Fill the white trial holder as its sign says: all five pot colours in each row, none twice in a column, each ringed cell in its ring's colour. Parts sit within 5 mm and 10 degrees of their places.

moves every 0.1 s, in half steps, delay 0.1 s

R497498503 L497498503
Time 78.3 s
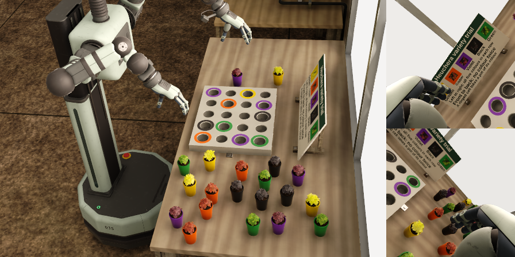C541 R462776596500600500596500472081t513490603i518589604m503590605r489590602e376736585 L520764676500600500404499528080t513510603i518411604m503411605r489410602e446704734

R497492503 L497492503
R500478503e503480500 L497478503e503484497
R500460503e503462500 L499462504e503466497
R499450504e503452500 L499452504e503456497
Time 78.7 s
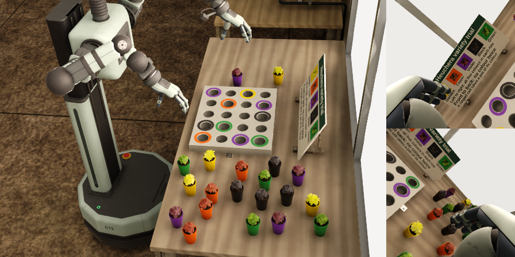C541 R462772596500600500596500472081t513490603i518589604m503590605r489590602e376732585 L520760676499600501404499528080t513510603i518411604m503411605r489410602e446700734

R496450504e501454501 L499452504e501458496
R497456503e500456500 L499456501e503460497
R499472501e501468499 L499470501e506468497
Le506484497
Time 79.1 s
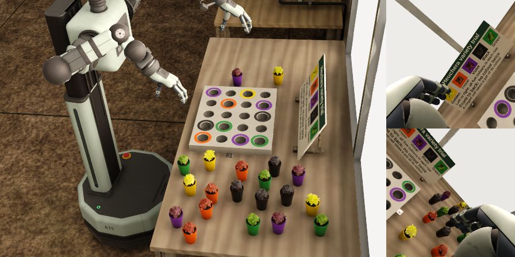C541 R462764596500600500596500472081t513490603i518589604m503590605r489590602e376723585 L520751676500600500404499528080t513510603i518411604m503411605r489410602e446691734

hold
L499500504
hold
hold
B500499500
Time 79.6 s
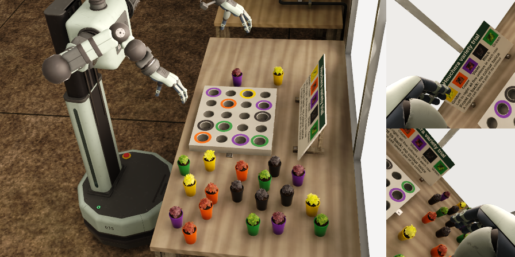C541 R462764596500600500596500472081t513490603i518589604m503590605r489590602e376723585 L520751676499600501404499528080t513510603i518411604m503411605r489410602e446691734

B502494501
B505486503
B509476505
B512468506
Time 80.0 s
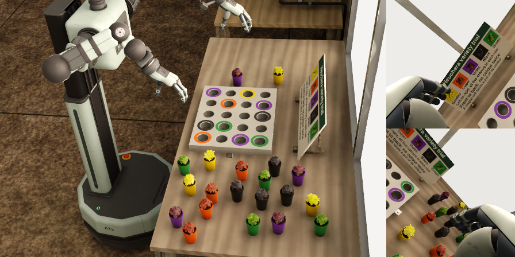C541 R462763594500600500596500473081t513490603i518589604m503590605r489590602e378723579 L521751674500600500404500528080t513510603i518411604m503411605r489410602e446691729

B514461507
B516455508
B518449510
B520445511
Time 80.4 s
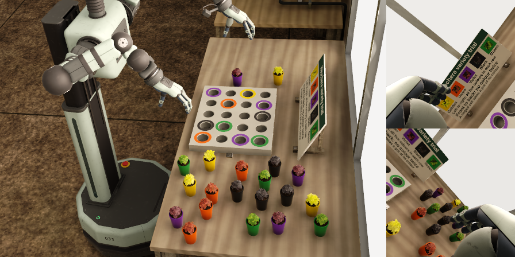C541 R466764577500600500597500475081t513490603i518589604m503590605r489590602e382723560 L523751658499600501403499526080t513510603i518411604m503411605r489410602e447691711

B521442511
B522440511
B522439512
B522440512
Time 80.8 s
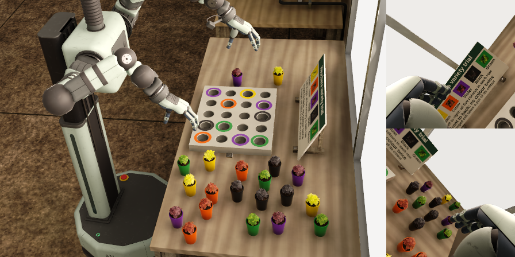C541 R472764554500600500598500478081t513490603i518589604m503590605r489590602e389723534 L526751637499600501403499522080t513510603i518411604m503411605r489410602e449691687

B521443511
B519446510
B517451509
B515456508
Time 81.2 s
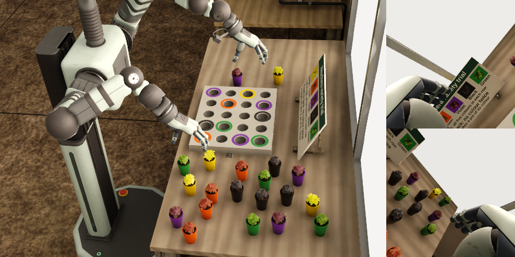C541 R479764531500600500598500481081t513490603i518589604m503590605r489590602e396722510 L530751617499600501402499519080t513510603i518411604m503411605r489410602e451690665

B513463507
B511470506
B508478504
B505487503
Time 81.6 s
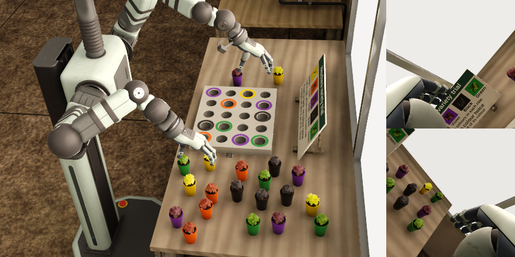C541 R483764518500600500599500483081t513490603i518589604m503590605r489590602e400722496 L533751604499600501402499517080t513510603i518411604m503411605r489410602e453690653

hold
hold
hold
hold
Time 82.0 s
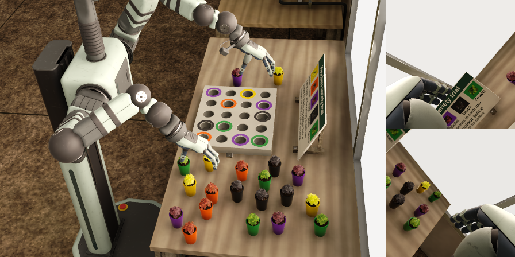C541 R484763517500600500599500484081t513490603i518589604m503590605r489590602e401722495 L533751603499600500401499517080t513510603i518411604m503411605r489410602e453690652

hold
R510508496500502500500t500501500i500499500m500499500r500499500 L491510486500504500500t500499500i500501500m500501500r500501500
R523516500t500504501i500496501m500496500r500496500 L480522478500510500500t500496501i500504501m500504500r500504500
R540528502500506500500t500507501i500493501m500493500r500493500 L467540465500516500500t500493501i500507501m500508500r500508500
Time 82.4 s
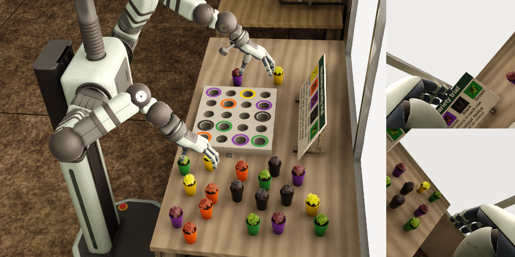C541 R486765516500600500599500483081t513491603i518588605m503589605r489589602e402722496 L532753601499600501402499519080t513509604i518412605m503411605r489411602e453691651

R554538502500508500500t500508501i500493501m500490500 L457554453500522500500t500492501i500507501m500505500r500506500
R566548500499508499500t500506500i500495500m500495500r500495500 L450564440500526500500t500494500i500505500m500505500r500505500
R572554497499510499500m500501500r500495500 L447568434499528499500t500499500i500501500m500501500r500505500
R576556496500510500500t500508501i500496500m500498500 L445570433500528500500t500492501i500504501m500504500
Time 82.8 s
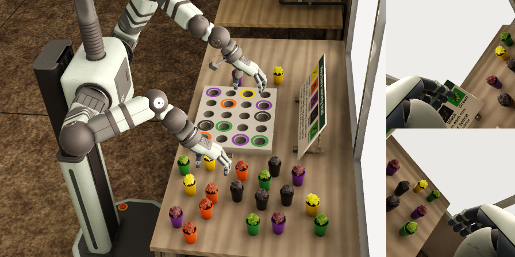C541 R498773516500600500598500478068t513499604i518580605m503580605r490582602e413719499 L523764590500600501406499534069t513501605i518420605m503418605r490419602e454692648

R576556496500510500500t500501500i500499500m500498500r500499500 L442570433500530500500t500498500i500501500m500501500r500501500
R575554497499510499500t500504500i500498500m500499500r500499500 L442570433499530501500t500498500r500501500
R574554499500510497500t500498500i500501500m500499500 L444568434497528500500t500491500i500505500m500503500
R576554499500510497500t500498500 L445570436499528499500t500502500i500499500m500502500
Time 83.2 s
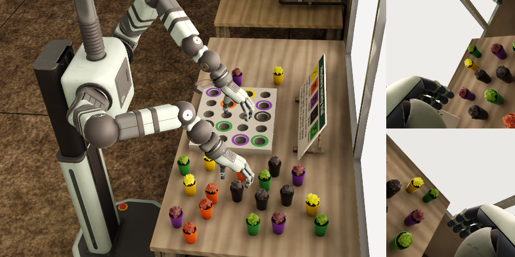C541 R514785515499600500596501471063t513503605i518577605m503580605r490579602e429719505 L512779575499600501415499553064t513498605i518422606m503420605r490421602e456697640

R575556497499510499500i500501500 L445570436500528500500i500499500e531548463
R572558497499510499500m500499500 L447572434500528500500e543560470
R571560499499510499500 L449574437500526500500e545568468
R566562500499508499500 L450576440500526500500e542576468
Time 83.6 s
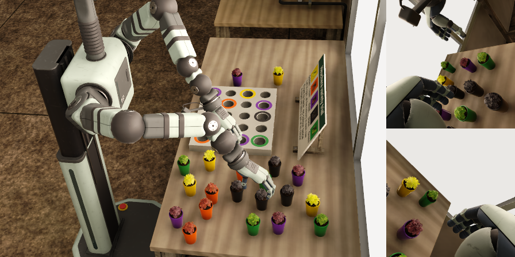C541 R530798514500600500593500464065t513501605i518578605m503579605r490578602e445726513 L501794561500600501428499569065t513499605i518422606m503422605r490422602e463708633

R559562499499508499500 L451578444500524500500e541586470
R544558498500506500500 L460574455499520499500e536586474
R530552501501504499500 L470566468499514499500e528578480
R516538501 L481552482500508500500e522564488
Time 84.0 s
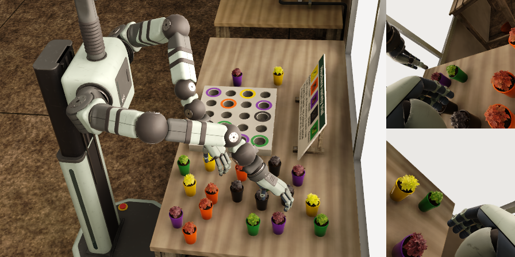C541 R542811513499600500591501459065t513501605i518578605m503578605r490578602e456736521 L493810550500600500440500580065t513500605i518422606m503422605r490422602e470724628

R504526501499502499500 L489536492500504500500e517550494
R500510503 L496516499e511530500
R497504503 Le506514503
hold
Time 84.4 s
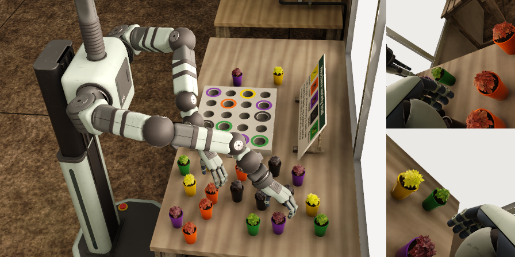C541 R544816514500600500591500458065t513501605i518578605m503578605r490578602e457739522 L491817548500600501442500582065t513500605i518422606m503422605r490422602e473731627

hold
hold
hold
R496496504 L499498504
R494494506 L497498506
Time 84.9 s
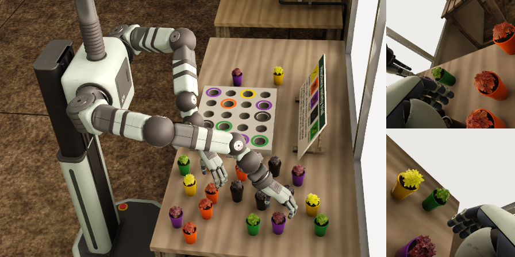C541 R544816513500600500591500458065t513501605i518578605m503578605r490578602e457739522 L491817548500600500442500581065t513500605i518422606m503422605r490422602e473731627

hold
hold
hold
R497524503 L494522500e508530500
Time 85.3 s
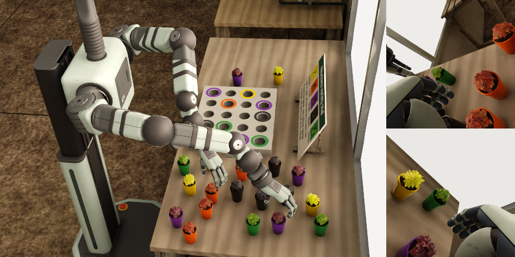C541 R543816514500600500591500458065t513501605i518578605m503578605r490578602e457738522 L491817548500600500442500581065t513500605i518422606m503422605r490422602e473731628

R499550504 L490548499e516560498
R499564504 L493564499e516570501
R500558503 L497560500e511566500
R497546503 L497546503e507552498
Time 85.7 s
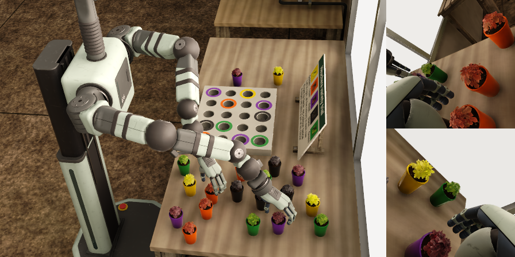C541 R544828514500600500591500458065t513501605i518578605m503578605r490578602e459745523 L490828547500600500442500581065t513500605i518422606m503422605r490422602e476743627

R494530503 L496530504e504536501
R494512503 L497512503
R497502503
hold
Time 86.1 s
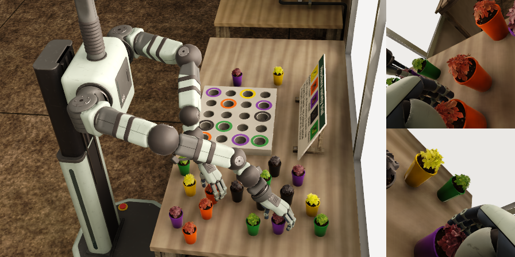C541 R543832514500600500591500458065t513501605i518578605m503578605r490578602e459748524 L490832547500600500442500581065t513500605i518422606m503422605r490422602e476747628

hold
R499500501t500501500i500499500m500498500r500498500 L500500503m500502500r500502500
R496502501t500504500i500495500m500495500r500495500 L499502501t500497500i500503500m500505500r500505500
Rt500507500i500492500m500492500r500492500 L497502503t500493500i500507500m500508500r500508500
Rt500510500i500490500m500490500r500490500 Lt500490500i500510500m500510500r500510500
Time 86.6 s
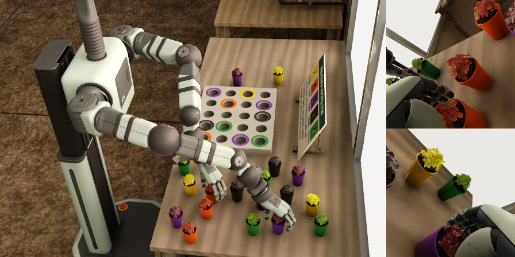C541 R543833514500600500591500458059t513503605i518575605m503575605r490575602e459749524 L490833547500600500442500581061t513498605i518424606m504425605r490425602e476748627

Rt500510500i500490500m500489500r500489500 L499500504t500490500i500510500m500511500r500511500
Rt500509500i500495500m500495500r500495500 Lt500491500i500510500m500505500r500505500
Rt500503500i500495500m500495500r500495500 Lt500493500i500504500m500505500r500504500
R497496503t500500499i500498500m500499500r500495500 L499494501t500502500m500501500r500503500
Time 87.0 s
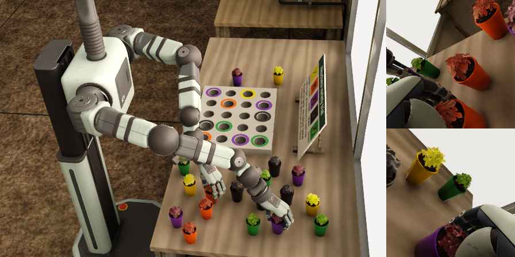C541 R543833514500600500591500458041t513513605i518566606m503565605r490565602e459749524 L490833547500600500442500581040t513488605i518435606m504435605r490436602e476748628

R497482503t500505499i500496499m500498499r500496500 L499480501t500498499i500503499m500502499r500505500
R499464504t500509499i500496499 L500460506t500492499i500506499m500503499
R499440513500498500500 L505434524500498500500t500491499
R496424527500494500500t501510499i500494500m500496500r500498500 L512420545500494500500t500490499i500506499m500504500r500503500
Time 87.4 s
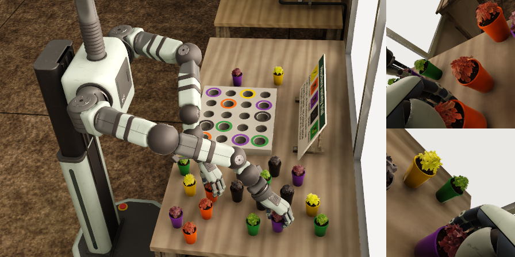C541 R543828514500600500591500458039t513513604i518565605m503564605r490560602e459744523 L490828548500600500442500581039t513488605i518437605m503436605r490440602e477742630

R498420551500488500500t501509499e494458500 L524426573499492501500
R497430572500482500500i500493499r500498500 L531444594499488501500m500505499
R496448591500478500500m500496499 L536462607500486500500t501490499e528470594
R497462600500476500500 L534476611500486500500m500504499
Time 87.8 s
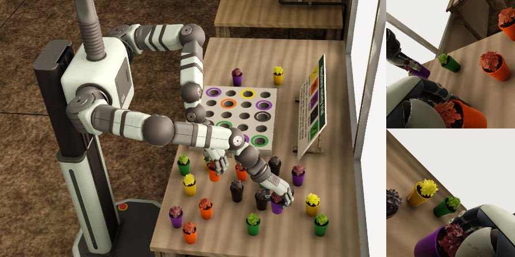C541 R543813525500600500595500467039t513513605i518564605m503564606r490558602e457735523 L495814564500600500436500577038t513488605i518437605m503437605r490442602e483732647

R495476603500476500500 L534486614500488500500
R493482605500476500500 L533492615500488500500
R489490606500474500500 L530496615500486500500
R486494606500474500500 L527498616501486501500e500500600
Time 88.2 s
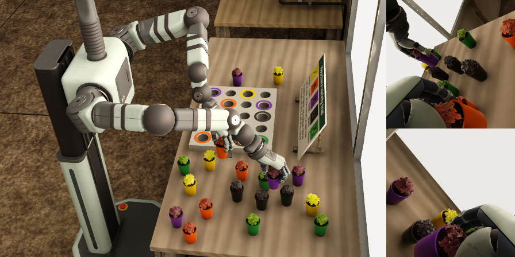C541 R542809547500600500599500485039t513513605i518564605m503563605r490558602e458730528 L503812587500600499429500571038t513488605i518437605m503437605r490442602e485728668

R482498605500474500500 L524498616503486500500e495506603
R479498605500474500500 L522500618501486499500e485504605
R475498604501474501500 L517500620500486500500e475504606
R471498602501474501500 L515498617500486500500e468508605
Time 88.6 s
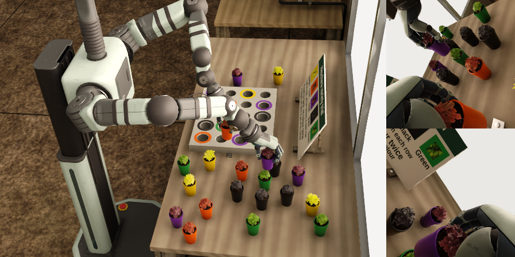C541 R538809569500600500600500504039t513513605i518564605m503563605r490558602e461728535 L508812611500600500422500563038t513488605i518437605m503437605r490442602e482729690

R469498601501474499500 L510498616500486500500
R466498601501474499500 L509500617500486500500
R462498597500474500500e515502537 L505500619501486501500
R459500597500474500500 L502500619501486501500
